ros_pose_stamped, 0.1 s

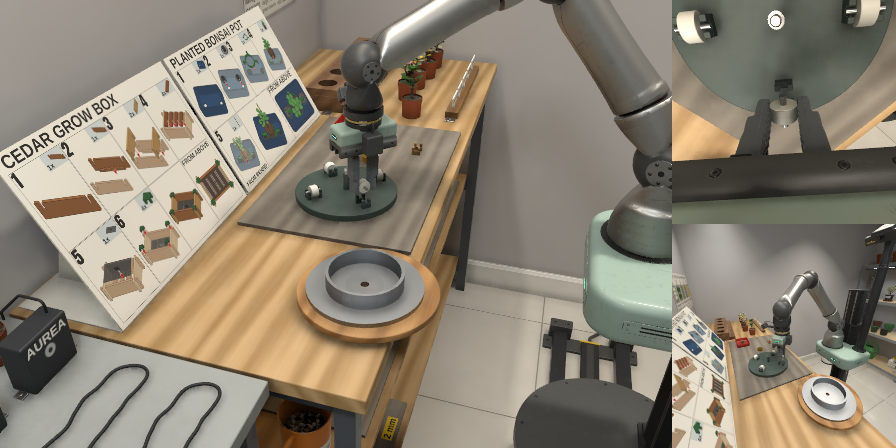R 555 150 70, 0 0 -100, -71 -71 0, 23. Base. Camera 257 1136 636, 28 -80 -53, -95 -33 -2
pose: {position: {x: 0.5549, y: 0.1504, z: 0.0703}, orientation: {x: 0.924, y: -0.382, z: 0.001, w: 0.001}}
gripper: {position: 0.0230}
base: {forward: 0.0000, left: 0.0000, turn_left: 0.000}

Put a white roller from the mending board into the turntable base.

pose: {position: {x: 0.5548, y: 0.1491, z: 0.0654}, orientation: {x: 0.924, y: -0.382, z: -0.002, w: -0.002}}
gripper: {position: 0.0180}
